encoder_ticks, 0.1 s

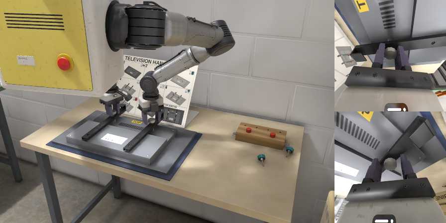R joints 76 29 -125 107 62 -56 -126, 390 -132 896, 0 1 -100, 60 -80 -1, 48. L joints 62 23 -103 96 60 -71 140, 428 62 893, 0 0 -100, -86 51 0, 27. Torso joints 503. Base. Camera -749 -486 1531, 87 22 -45, 24 -97 -1
2915,2383,629,3269,2751,1415,614,48,2758,2314,875,3139,2735,1244,3640,27,503,0,0,2048

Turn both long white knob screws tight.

2909,2384,633,3266,2747,1413,612,48,2756,2314,874,3137,2732,1247,3639,0,503,0,0,2048
